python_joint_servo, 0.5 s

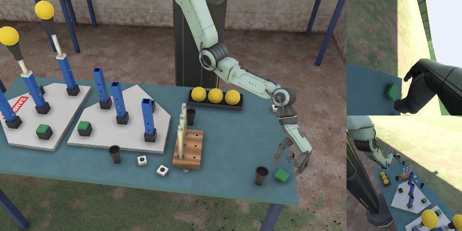R joints -74 26 67 -29 -54 -6, 368 626 67, 54 -12 -84, 21 98 0, 39, tips 19 16 149, 20 96 150, 8 52 90, -14 49 80. Torso joints 626. Base. Camera 1123 605 991, -60 -38 -71, -50 86 -3
arm.servo_j([-1.288, 0.447, 1.176, -0.515, -0.938, -0.108])
arm.gripper.move(0.039)
arm.move_thumb(0.019, 0.016, 0.149)
arm.move_index(0.020, 0.096, 0.150)
arm.move_middle(0.008, 0.052, 0.090)
arm.move_ring(-0.014, 0.049, 0.080)
torso.move(0.626)
base.move(0.000, 0.000, 0.000)

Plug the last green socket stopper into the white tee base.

arm.servo_j([-1.278, 0.446, 1.120, -0.531, -0.881, -0.081])
arm.gripper.move(0.040)
arm.move_middle(0.008, 0.053, 0.089)
